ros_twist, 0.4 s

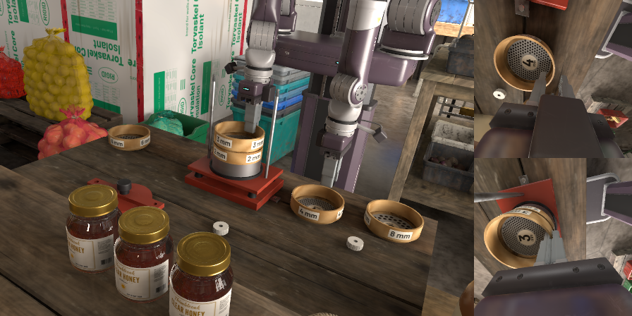R 349 -82 905, 0 -1 -100, -100 1 0, 4. L 330 136 825, -1 1 -100, -100 -1 1, 28. Base. Camera 1164 325 1241, -80 -43 -42, -51 86 9

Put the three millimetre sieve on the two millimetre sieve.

right_twist: {linear: {x: -0.001, y: 0.001, z: -0.023}, angular: {x: 0.00, y: 0.00, z: 0.00}}
right_gripper: {position: 0.000}
left_twist: {linear: {x: 0.000, y: 0.000, z: 0.000}, angular: {x: 0.00, y: 0.00, z: 0.00}}
left_gripper: {position: 0.028}
cmd_vel: {linear: {x: 0.000, y: 0.000}, angular: {z: 0.000}}
